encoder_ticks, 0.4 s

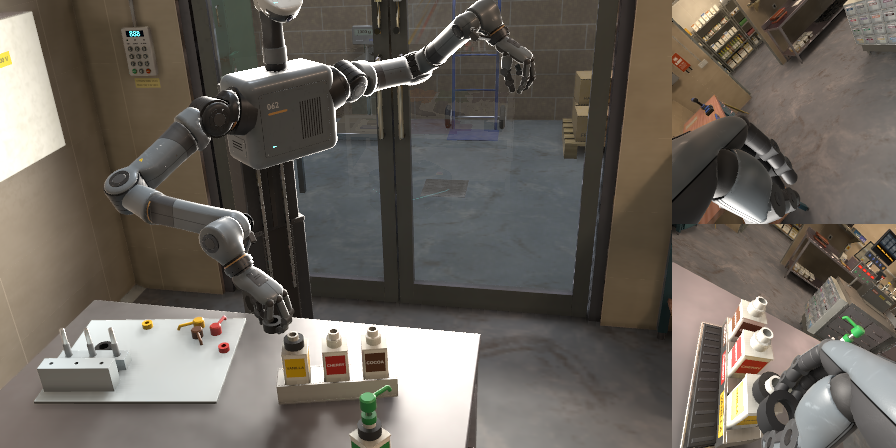R joints 4 67 -17 111 60 -51 7, 547 -355 1061, -1 0 -100, 93 36 -1, 36, tips 16 19 123, 26 72 124, 6 71 124, -14 42 57. L joints -25 81 54 118 74 -91 37, 426 538 1379, 0 0 -100, -90 -44 0, 5, tips 17 -36 124, 24 -57 125, 6 -57 125, -13 -40 67. Torso joints 855. Base. Camera 1709 -929 1906, -75 49 -43, 57 82 -7
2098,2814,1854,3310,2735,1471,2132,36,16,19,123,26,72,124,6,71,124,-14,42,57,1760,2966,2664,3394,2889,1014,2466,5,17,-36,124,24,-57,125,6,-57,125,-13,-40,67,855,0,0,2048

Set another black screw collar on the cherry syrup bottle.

2323,2749,1764,3203,2887,1375,1911,21,18,41,118,25,61,122,6,60,121,-13,42,57,1760,2966,2665,3394,2890,1013,2465,5,17,-36,124,24,-57,125,6,-58,125,-13,-41,67,855,0,0,2048
